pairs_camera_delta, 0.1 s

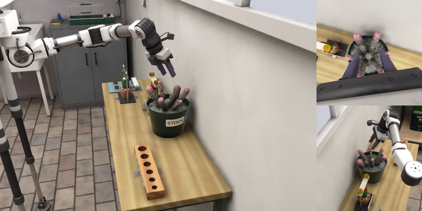R 43 -140 1227, 42 70 57, 64 21 -74, 50. Camera 1455, 0 -89 -45

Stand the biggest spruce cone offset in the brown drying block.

position x=+19 y=-12 z=+34 rotation rx=+2.2 ry=-5.3 rz=+0.5
